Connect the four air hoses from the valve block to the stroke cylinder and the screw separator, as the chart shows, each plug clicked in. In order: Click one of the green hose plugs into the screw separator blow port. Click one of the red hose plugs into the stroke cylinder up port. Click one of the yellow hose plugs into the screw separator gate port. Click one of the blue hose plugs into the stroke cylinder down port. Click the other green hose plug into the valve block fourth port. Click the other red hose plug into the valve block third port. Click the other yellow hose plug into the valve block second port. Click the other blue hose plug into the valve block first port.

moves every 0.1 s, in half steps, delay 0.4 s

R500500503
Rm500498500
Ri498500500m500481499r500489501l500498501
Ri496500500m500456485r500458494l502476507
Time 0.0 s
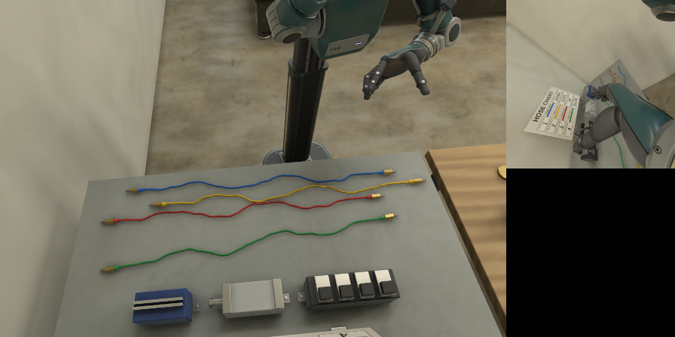C558 R575629383482515403403511520096t515488623i521606624m504606625r487607622l472604602e557564426

Ri495500500m502446462r502437467l506446496
Rm502461457r503451448l507440468
Ri498500500m502484470l505463455
Rl501490466
Rm500499494
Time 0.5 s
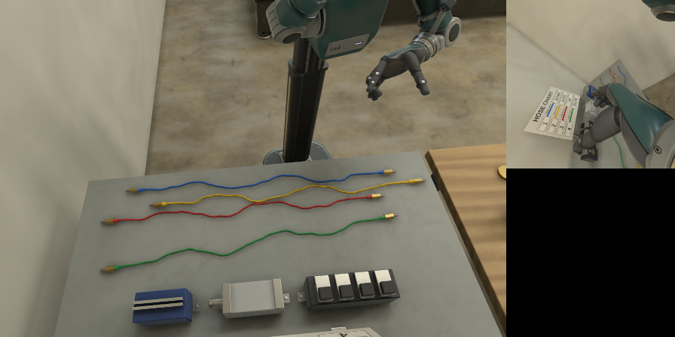C558 R575630383482515403403511520085t515488623i518605624m504571616r487575619l473588608e557564426

Rm500500496r500500498l500502495
R500494503m500500497r500501496l501501497
R500482503r500501496e500484500
R500468503r500500498l500500499e502468499
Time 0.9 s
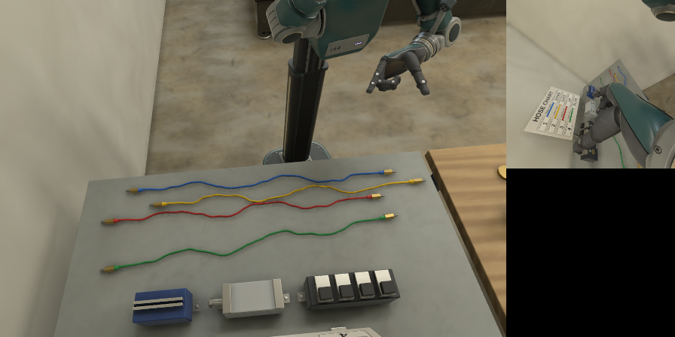C558 R575630383482515403403511520072t515488623i515605624m506544578r490539571l479538564e557564426

R500454503r500500499e502456499
R500444503e496452501
R501444502e494450502
R500452503e499454498
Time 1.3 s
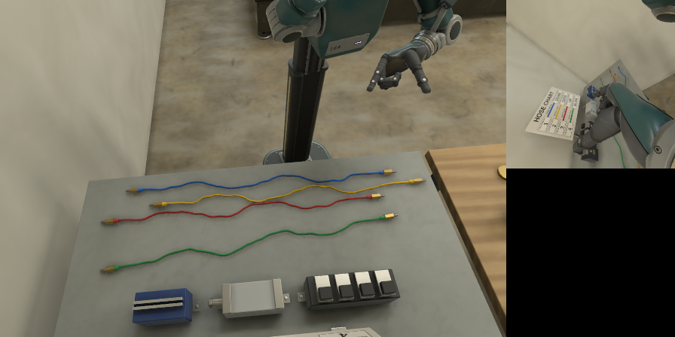C558 R575627383482515403403511520072t515488623i515606624m506544574r490540567l479539560e557563426

R500456503e502456499
R500454503e502456499
R501452502e500456500
R500456503e502456499
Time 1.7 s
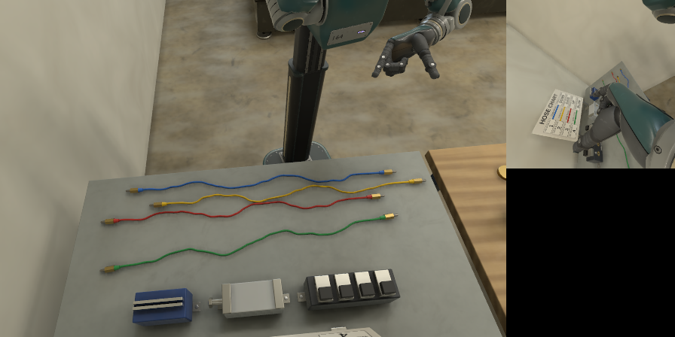C558 R575617383482515403403511520072t515488623i515606624m506544574r490540566l479539560e556553426

R500460503e504458499
R500470503e509462496
R500482503
hold
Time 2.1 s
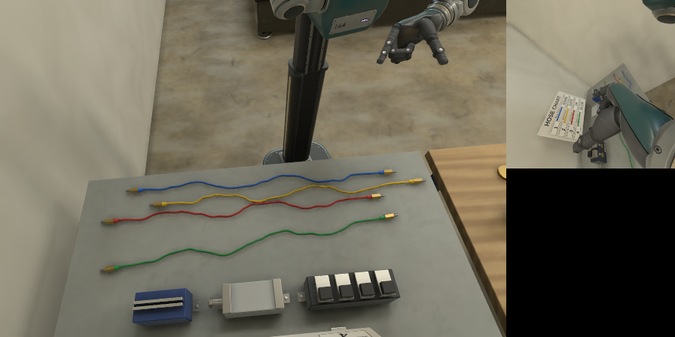C558 R575607383482515403403511520072t515488623i515606624m506544574r490540566l479539560e556544426

R500500503
hold
hold
B500499499
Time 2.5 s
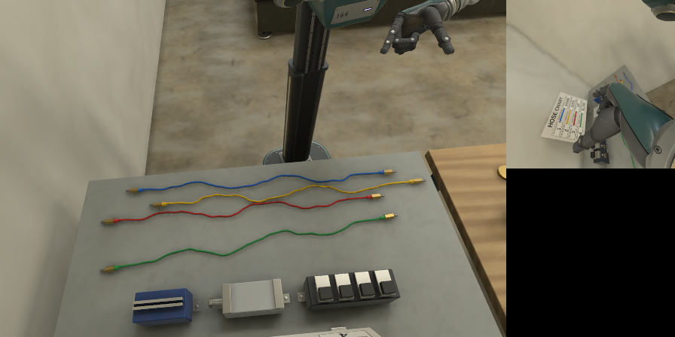C558 R575602383482515403403511520072t515488623i515606624m506544574r490540566l479539560e557536426

B501493495
B503484487
B505473479
B507464471
B508456465
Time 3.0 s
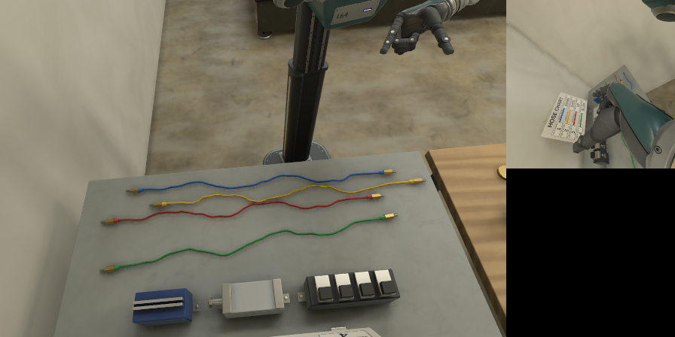C558 R575602383482515403403511520072t515488623i515606624m506544574r490540566l479539560e557536426

B508450460
B508445457
B509441454
B509439452
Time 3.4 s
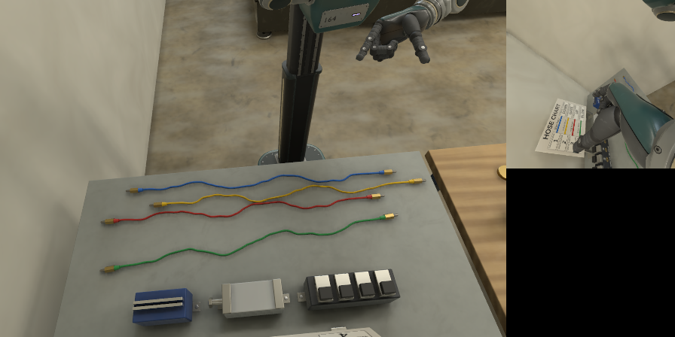C558 R558602376475515404404511526072t515488623i515606624m506544574r490540566l479539560e545536421

B509440452
B509442454
B509446457
B508451462
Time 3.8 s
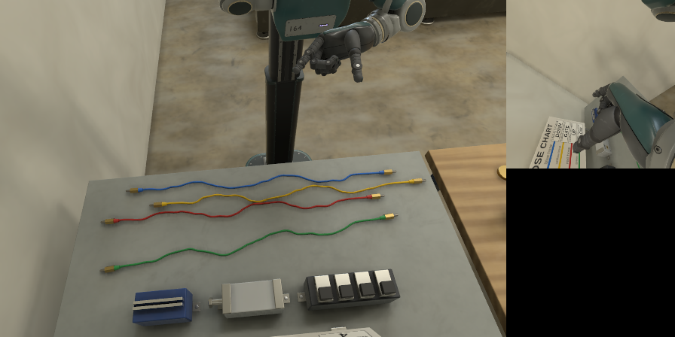C558 R524602367464515408408511538072t515488623i515606624m506544574r490540566l479539560e519536413

B507458467
B506466473
B504476480
B502485488
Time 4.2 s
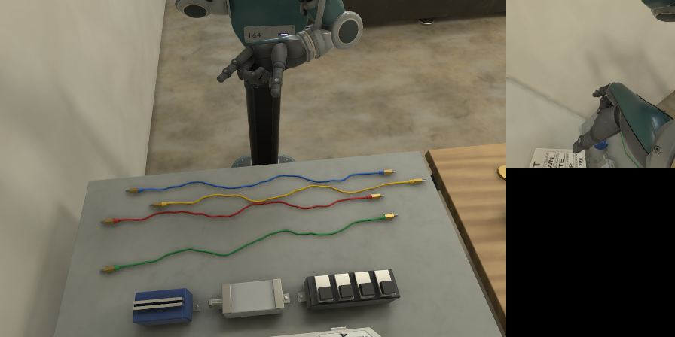C558 R488602361452515413414511549072t515488623i515606624m506544574r490540566l479539560e488536408

hold
hold
hold
hold
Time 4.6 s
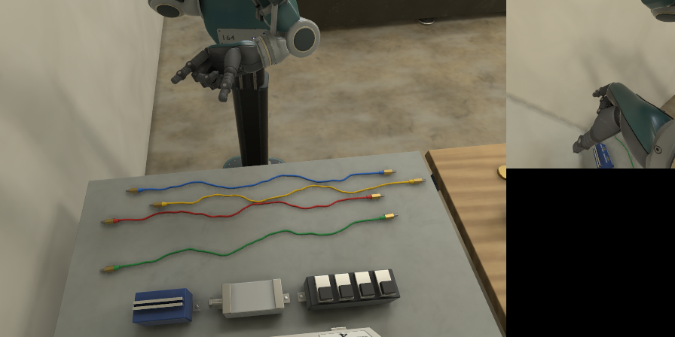C558 R467602361446515417417511555072t515488623i515606624m506544574r490540566l479539560e469536407

hold
hold
hold
hold
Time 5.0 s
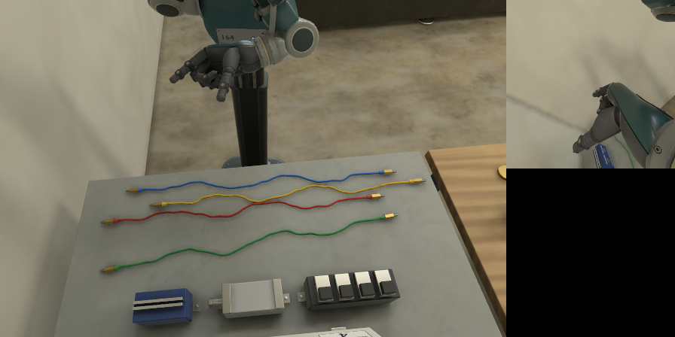C558 R468602361446515417418511555072t515488623i515606624m506544574r490540566l479539560e467537407

hold
hold
R498502501500500497500
R494510499504502492500
R490520497507504482500
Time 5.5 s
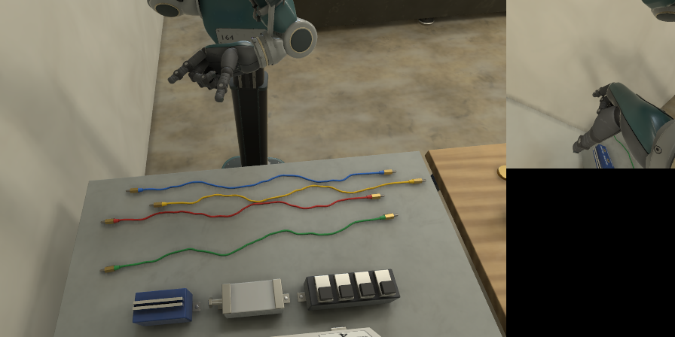C558 R467602361446515417418511556072t515488623i515606624m506544574r490540566l479539560e467536407

R486530495509506476500
R482540493511508467500
R481550491515510459500
R482560493516514451500e427508469
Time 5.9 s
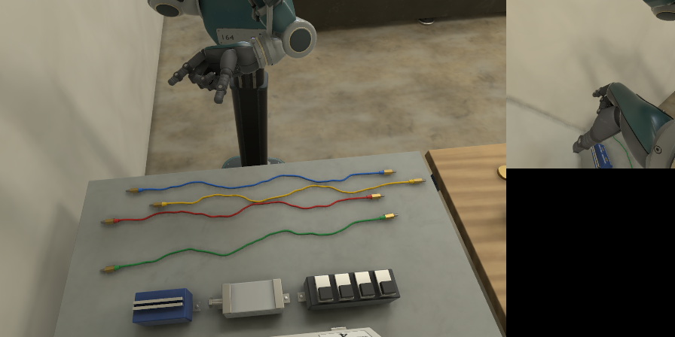C558 R466604360446518418418513556072t515488623i515606624m506544574r490540566l479539560e466536407

R485568493518518444500e416514467
R489572496518522437500e405520466
R495576496519524431500e391530464
R502576499518530427500e385540466
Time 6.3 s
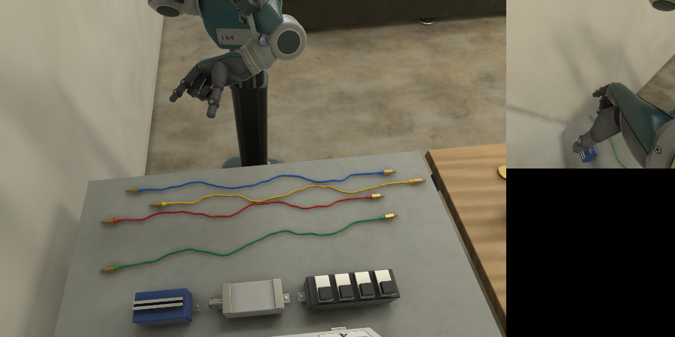C558 R463613359448538423427527563072t515488623i515606624m506544574r490540566l479539560e456537402

R506576498517534425500e380550469
R511570494516540424500e376560477
R513564490515546422500e373570487
R514556485512552422500e373578497
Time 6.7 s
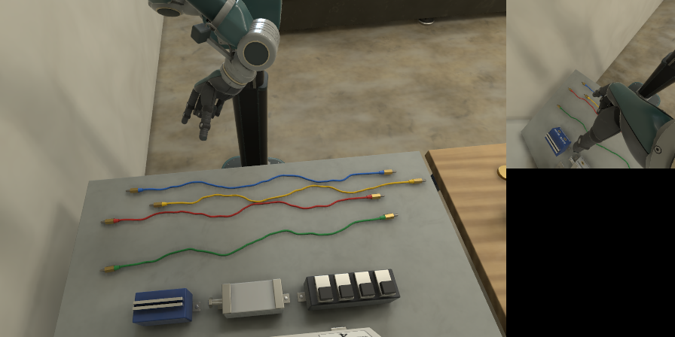C558 R461630358461567437455546577072t515488623i515606624m506544574r490540566l479539560e438541395

R508548477510556426500e376582507
R500542470508562430500
R489538461507566432500
R475536456505568436500
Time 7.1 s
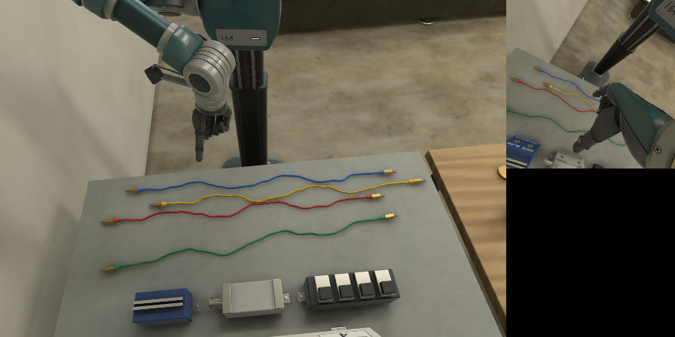C558 R464645356487587453507548588072t515488623i515606624m506544574r490540566l479539560e414552390

R458536454504570445500
R443536453503570450500
R432536455504570458500
R421538461503568463500
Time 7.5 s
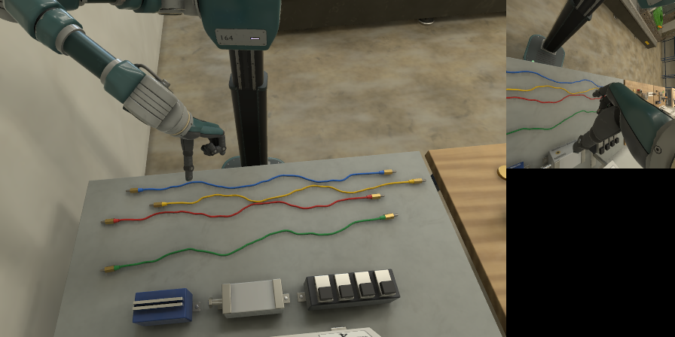C558 R464653349512590458562526574072t515488623i515606624m506544574r490540566l479539560e390569393

R415540469503564470500
R411540477502560476500
R414538484503554480500
R421536494502546486500
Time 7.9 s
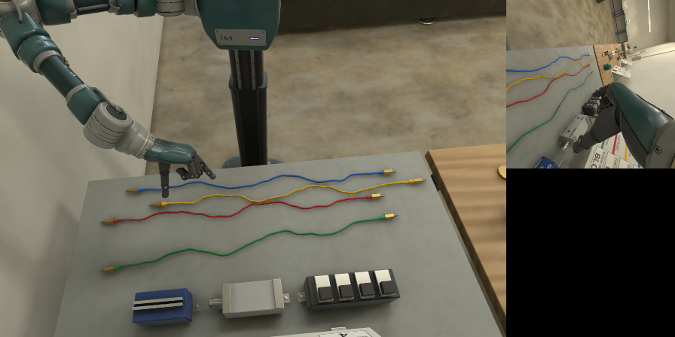C558 R452661340519586453594498534072t515488623i515606624m506544574r490540566l479539560e372586405

R430532499502540489500
R444526502501532492500
R458518504501524494500
R475510503500514497500
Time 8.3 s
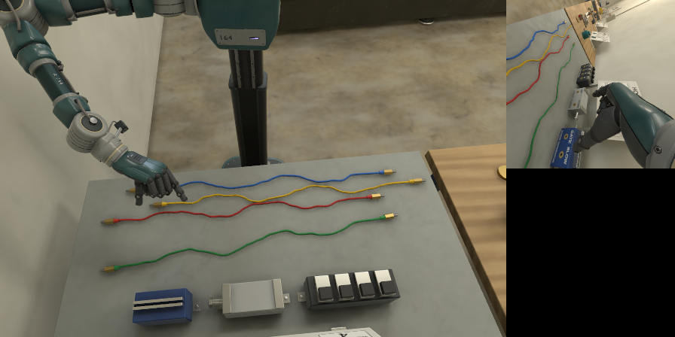C558 R433669335513584448598481494072t515488623i515606624m506544574r490540566l479539560e363597418

R491504502500506500500
hold
hold
hold
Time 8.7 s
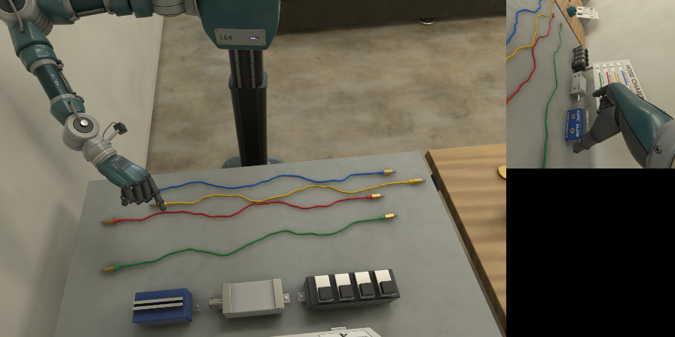C558 R421674335507584447593475474072t515488623i515606624m506544574r490540566l479539560e360602427

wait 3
R504496505
R506496505
R506496505
hold
hold
